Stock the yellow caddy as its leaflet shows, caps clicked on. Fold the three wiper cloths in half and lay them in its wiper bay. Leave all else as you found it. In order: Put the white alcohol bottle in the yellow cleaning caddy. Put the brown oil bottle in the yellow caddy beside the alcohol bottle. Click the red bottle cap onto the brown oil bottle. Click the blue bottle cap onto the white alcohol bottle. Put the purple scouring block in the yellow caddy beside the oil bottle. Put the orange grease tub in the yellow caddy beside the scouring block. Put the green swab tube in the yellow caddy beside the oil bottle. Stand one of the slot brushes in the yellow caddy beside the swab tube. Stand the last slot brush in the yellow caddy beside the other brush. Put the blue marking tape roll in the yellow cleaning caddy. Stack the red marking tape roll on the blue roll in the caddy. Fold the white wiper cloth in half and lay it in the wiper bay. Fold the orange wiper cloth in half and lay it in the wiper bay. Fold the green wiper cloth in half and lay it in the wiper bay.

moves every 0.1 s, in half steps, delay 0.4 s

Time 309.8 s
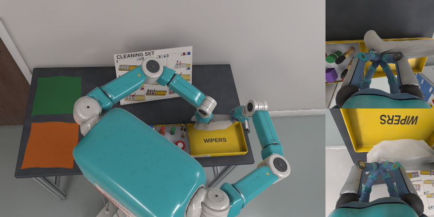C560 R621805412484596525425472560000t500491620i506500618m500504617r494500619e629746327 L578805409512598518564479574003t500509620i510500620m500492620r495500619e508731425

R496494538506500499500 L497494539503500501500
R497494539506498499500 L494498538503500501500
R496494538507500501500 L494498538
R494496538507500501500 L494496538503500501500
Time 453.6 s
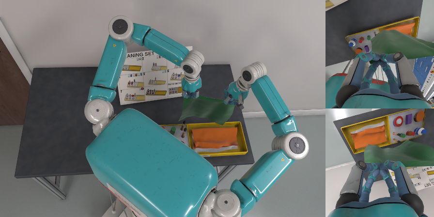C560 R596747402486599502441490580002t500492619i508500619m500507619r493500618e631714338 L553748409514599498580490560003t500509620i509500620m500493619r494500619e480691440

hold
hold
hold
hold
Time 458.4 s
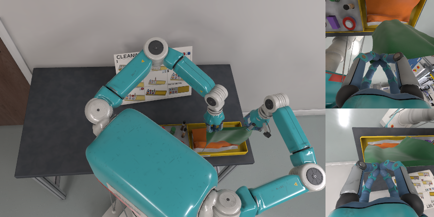C560 R623769383486599499424490565002t500492619i508500619m500507619r493500618e647725314 L580769379516597481564505577002t500509620i509500621m500494619r494500619e512704428

hold
hold
hold
hold
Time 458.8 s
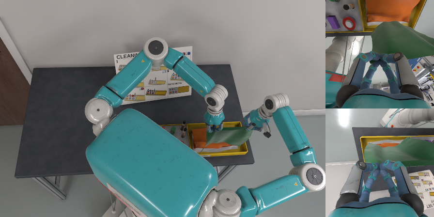C560 R623769383486599499424490565002t500492619i508500619m500507619r493500618e647725314 L580769379516597481564505577002t500509620i509500621m500494619r494500619e512704428

hold
hold
hold
hold
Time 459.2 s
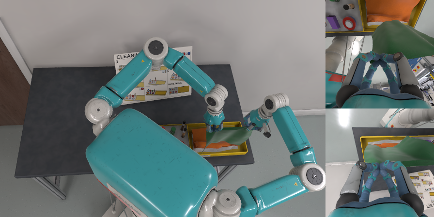C560 R623769383486599499424490565002t500492619i508500619m500507619r493500618e647725314 L580769379516597481564505577002t500509620i509500621m500494619r494500619e512704428

hold
hold
R499498498
R500502496 L498502496498500501500
R501508493e503498492 L499508494
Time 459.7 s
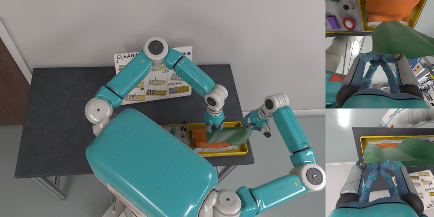C560 R623769383486599499424490565002t500492619i508500619m500507619r493500618e647725314 L580769379516597481564505577002t500509620i509500621m500494619r494500619e512704428

R501514488 L501514488497500499500
R502518486 L502518486495500498500
R502520486 L500522487493500499500
R501520488 L501522488
R500522491 L500522491497500499500
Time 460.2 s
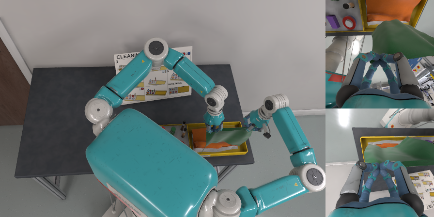C560 R623770382486599499424490565002t500492619i508500619m500507619r493500618e647725313 L580770378515597480564506577002t500509620i509500621m500494619r494500619e513705428

R500522496 L500524496
R499522503 L499522503
R499522507 L497520508
R498516514 L496516515504498500500
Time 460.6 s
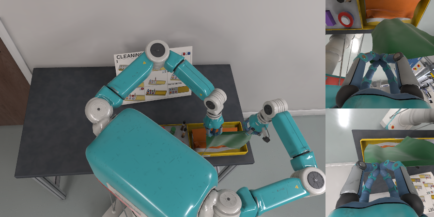C560 R624775380486599499424490565002t500492619i508500619m500507619r493500618e648727310 L580775376516596477564508576002t500509620i509500621m500494619r494500619e514708428

R496510520503500501500 L496510520507500501500
R495506522 L495506522507500501500
R496506524 L496508524507500501500
R496508524502500499500 L498510523507500501500
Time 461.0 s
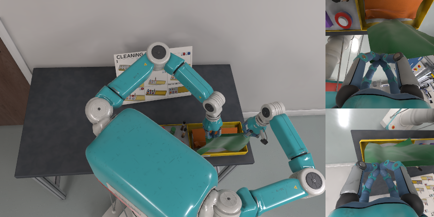C560 R624780380486599499424490565002t500492619i508500619m500507619r493500618e648730311 L581780376516596476564508576002t500509620i509500621m500494619r494500619e514712429

R497510521504500498500 L497510521
R499510521 L496508520504500500500
R497510521503500501500 L496508520506500499500
R497508521504500500500 L497510521506500499500
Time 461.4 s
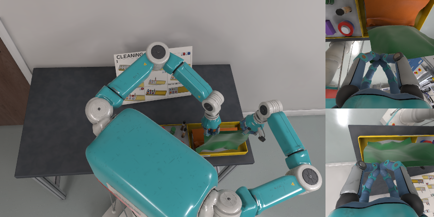C560 R623783385486599500424489565002t500492619i508500619m500507619r493500618e646732315 L580783381515597481564505577002t500509620i509500621m500494619r494500619e514712429

R497510521 L497512521504500500500
R497510521503500501500 L497510521505500502500
R496510520504500500500 L497510521507500501500
R496512520 L496512520
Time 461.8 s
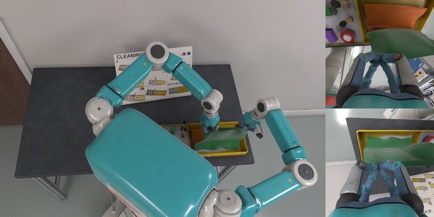C560 R623786390486599502424488564002t500492619i508500619m500507619r493500618e644734319 L580785387515598485564502577002t500509620i509500621m500494619r494500619e513712430

R498514519504500500500 L497514517504500500500
R496514520 L497516517504500500500m500522483
R497514517504500500500 L497516517504500500500
R497514517504500500500 L496514520
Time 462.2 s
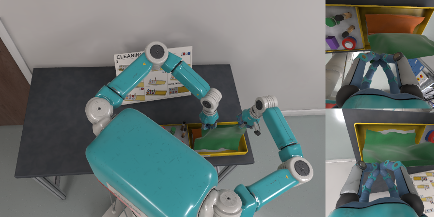C560 R623789395486599504424486564002t500492619i508500619m500507619r493500618e643735322 L579789392515598489564499577002t500509620i509500621m500494619r494500619e512713431

R497514517504500500500 L497512517504500500500
R498510514504500500500i478500485 L498510514
R498508510 L497508508
Rt500514491 L497504504502498499500
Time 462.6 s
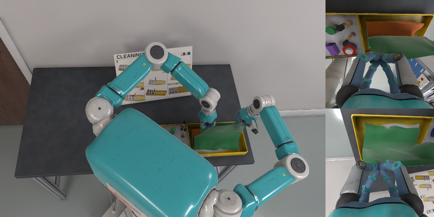C560 R622792400485599507424485564002t500492619i508500619m500507619r493500618e641738325 L579793396514599492564497577002t500509620i509500621m500494619r494500619e511715432

Ri478500484
Rm500479485 L499496498
hold
hold
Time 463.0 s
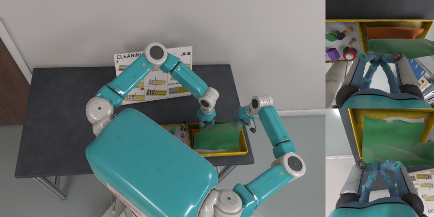C560 R622796403485598509425483563002t500492619i508500619m500507619r493500618e639740327 L579795399514599494564496577002t500509620i509500621m500494619r494500619e511716432

hold
hold
hold
hold
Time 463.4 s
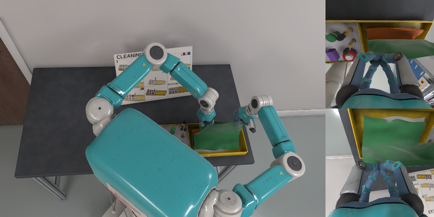C560 R622796403485599509425483563002t500492620i508500619m500507619r493500618e639740327 L578796400515599495563495577002t500509620i509500621m500494619r494500619e511716432

hold
R497502504 L499502503
R497506508503500501500 L497506508503502501500
R497512512504500500500 L495512513
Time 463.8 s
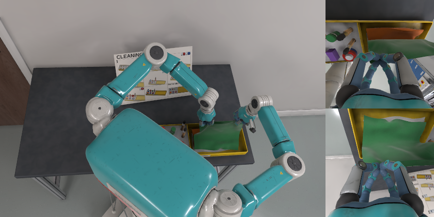C560 R622796403485599509425483563002t500492620i508500619m500507619r493500618e639740327 L579796400515599495563495577002t500509620i509500621m500494619r494500619e511716432

R496516515504502500500r520500486 L497516517504502500500
R494518516504502500500 L496516520504502500500
R495518518504502500500 L495516518504502500500
R494520516505502502500t500515490m500479484 L495518518504502500500
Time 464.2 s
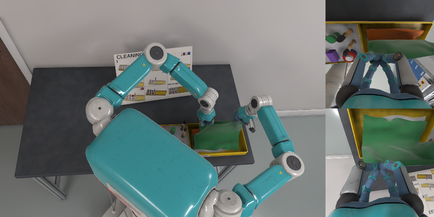C560 R622797404485598510425482563002t500492620i508500619m500507619r493500618e639740328 L578797401514599495564495577002t500509620i509500621m500494619r494500619e511717432

R495522513505502502500 L495520518504502500500
R496522511506502499500 L496520515
R495522509504502500500 L497520512502502499500
R495520498503502501500e500504500 L495522507502502499500
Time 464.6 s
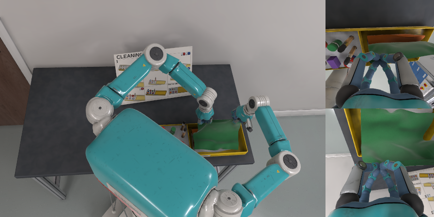C560 R621801408485598513426480564002t500492620i508500619m500507619r493500618e637743330 L578801405514599498565493576002t500509620i509500621m500494619r494500619e510719433

R497518488500504500500e505504491 L495522498502502499500
R498512479 L498516486500504500500
R498508472496502500500 L499510476497504499500
R499504471 L498506472496502500500
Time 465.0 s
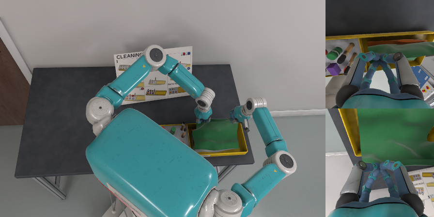C560 R621807411484597516427477564002t500492620i508500619m500507619r493500618e635747331 L577806409514599500566491575002t500509620i509500621m500494619r494500619e510722434

R499504471496502500500 L497506470
R499508471493500499500 L499508471497500499500
R499512471493500499500 L499510471496500500500e508508494
R499512474496500500500e506504486 L499512474496500500500e510506493
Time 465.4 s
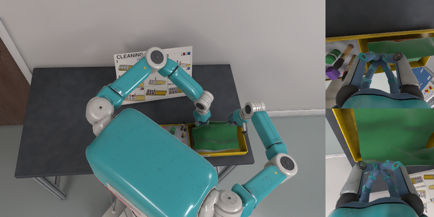C560 R620810407485598515428478566001t500492620i508500619m500507619r493500618e637748328 L577810407514599499568491573002t500509620i509500621m500494619r494500619e510724433

R499512476496500500500 L499512474496500500500
R500508478496500500500 L499510476
R498516472494500501500 L497516475497500499500
R499514476496500500500 L499514476497500499500
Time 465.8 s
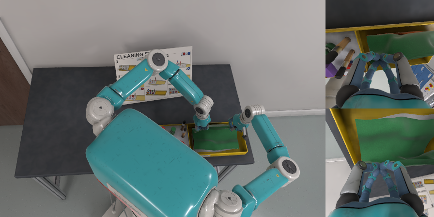C560 R620813401485598511428482567001t500492620i508500619m500507619r493500618e639749325 L577813401514599496568493573002t500509620i509500621m500494619r494500619e512726432

R499516476495500498500 L499516476496500500500
R500514478495500498500 L500516478
R499516480496500500500 L498516479497500499500
R498518479496500500500 L498518479
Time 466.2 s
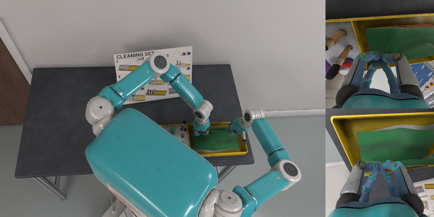C560 R620816396485599507428484568001t500492620i508500619m500507619r493500618e640749322 L577816395515599493568495573002t500509620i509500621m500494619r494500619e514728430

R498518479495500498500 L499518480497500499500
R499518480495500498500 L499520480
R500520482496500500500 L498520481497500499500
R499522485 L499522485497500499500
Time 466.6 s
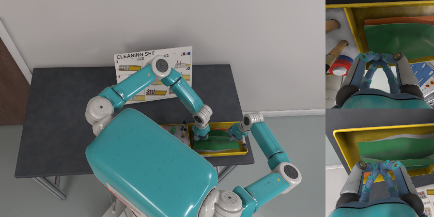C560 R620820391486599504428487569001t500492620i508500619m500507619r493500619e640751320 L577820390515598490568497573002t500509620i509500621m500494619r494500619e516732428

R500522487 L500522487497500499500
R500518491 L499518489
R499512494 L499512494
hold
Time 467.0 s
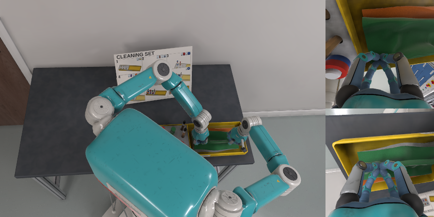C560 R620825387486599500428490569001t500492620i508500619m500507619r493500619e640753319 L577825386515598489568498573002t500509620i509500621m500494619r494500619e517736427

R499500498
L499498498
L499498498498500501500
hold
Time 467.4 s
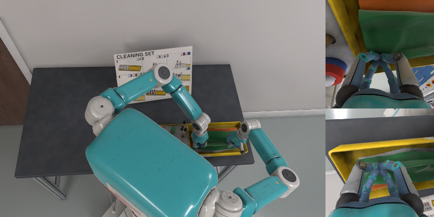C560 R621830385486599500428490569001t500492620i508500619m500507619r493500619e640755318 L577830384515598487568499573002t500509620i509500621m500494619r494500619e518739425

L499496498500500500500
L499496498
Rt500514491i478500485m500480485 Lt500486491i476500483m500520485r520500485
Rt500513492i480500486m500481487r518500488 Lt500488493i479500486m500517488r517500488
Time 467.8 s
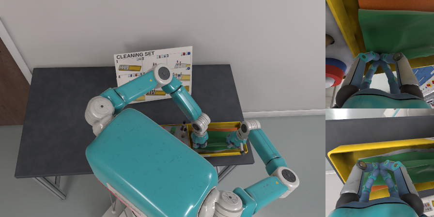C560 R621830385486599500428490569001t500492620i508500619m500507619r493500619e640755318 L577830384515598487568500573002t500509620i509500621m500494619r494500619e518740425

Rt500512493i481500488m500482488r517500489 Lt500489493i480500487m500516489r516500489
Rt500507495i487500492m500488492r511500493 Lt500493496i486500492m500510494r510500494
Rt500499500i499500499m500500499r499500500 Lt500501500i498500499m500499500r499500500
Rt500492503i507500503m500509503r491500504 Lt500506502i507500502m500491503r490500503
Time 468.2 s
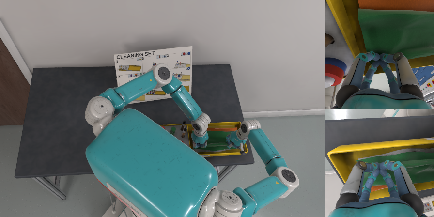C560 R621830385486599500428490569001t500492620i508500620m500507619r493500619e640755318 L577830384515598487568500573003t500509620i509500621m500494619r494500619e518740425

Rt500492503i509500503m500510504r490500504 Lt500506502i507500502m500490503r489500503
Rt500493502i508500503m500510503r491500504 Lt500506502i507500502m500490503r490500503
Rt500495500i507500501m500507501r493500501 Lt500505501i506500501m500492502r493500502
R499496498 Lt500504500i505500500
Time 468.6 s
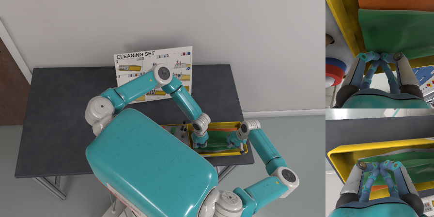C560 R621830385486599500428490569004t500490621i509500620m500507620r492500619e640755318 L577830384515598487568500573005t500511621i510500621m500493620r493500620e518740425

Rt500497500i503500500m500503500r497500500 L499496498t500503500i504500500m500497500r496500500
R499494498t500496500i504500500m500504500r496500500 L499494498t500504500i505500500m500496500r496500500
Rt500496500i504500500m500504500r496500500 Lr496500500
R499494498t500496500i504500500m500504500r496500500 L498494501t500504500i504500500m500496500r496500500
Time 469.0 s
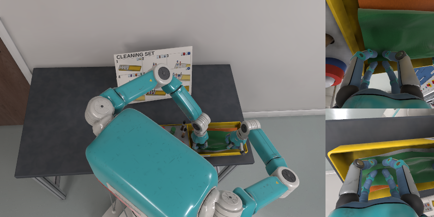C560 R621830385486599500428490569023t500482623i518500623m500518623r482500623e640755318 L577830384515598487568500573023t500518623i517500623m500482623r482500623e518740425

R499492498t500497500i504500500m500504500r496500500 L498492501t500503500i503500500m500497500r496500500
R499490498 L499490498
R499488498 L499488498
R498480501500498500500 L498480496500498500500t500501500i501500500
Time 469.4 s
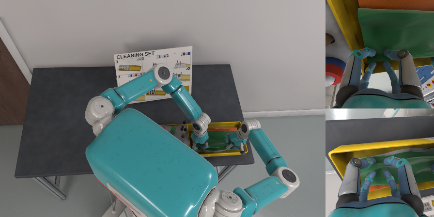C560 R621830385486599500428490569031t500478623i522500623m500522623r478500623e640755317 L577829384515598487568500573031t500522623i522500623m500478623r478500623e518740425

R499470503500496500500t500499500i501500500m500501500r499500500 L498470496500496500500t500501500i501500500m500498500r499500500
R499456507500494500500 L499458498501494502500t500501500i501500500
R498446510500492500500t500497500i502500500m500502500r498500500 L499448498501492502500t500502500i503500500m500497500r498500500
R496442515500494500500r498500500 L498442505503494501500t500502500
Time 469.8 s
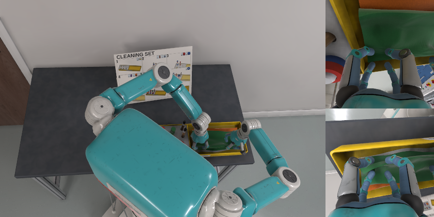C560 R621828385486599500428490569038t500475623i526500623m500526623r475500623e640754317 L577828384515598487568500573037t500525623i525500623m500475623r474500623e518739426

R497444521500496500500t500497500i503500500m500503500r497500500 L496444515505496502500t500503500i504500500m500497500r497500500
R497446526r497500500 L498446523507498501500t500503500
R496448529t500497500i504500500m500504500r496500500 L497448526509500500500t500503500i503500500m500497500r496500500
R496448529 L495448527509502500500t500503500
